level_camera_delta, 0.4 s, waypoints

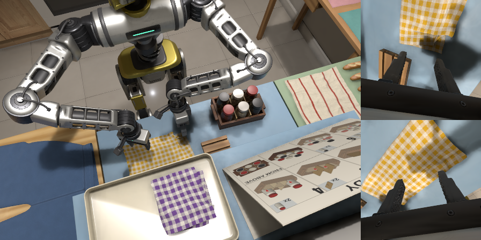R -201 915 278, 4 99 -9, -97 6 24, 60. L -29 914 350, 9 94 -33, -27 34 90, 51. Base. Camera 1849, -4 92 39, 100 4 0

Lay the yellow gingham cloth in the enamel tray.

R548508492508445507500 L524475494503500501500
